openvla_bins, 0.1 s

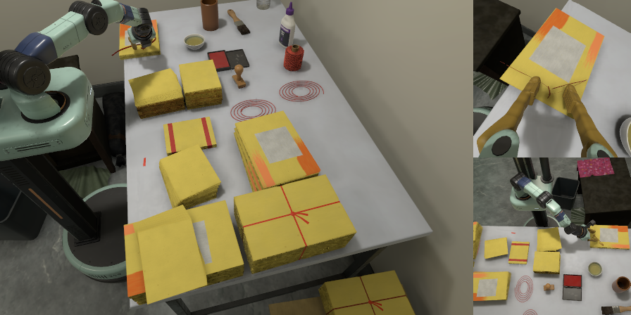R -367 -442 1160, -31 -3 95, 88 -39 28, 41. Camera 717, 0 -59 -80

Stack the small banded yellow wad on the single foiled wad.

129 127 124 128 128 128 106
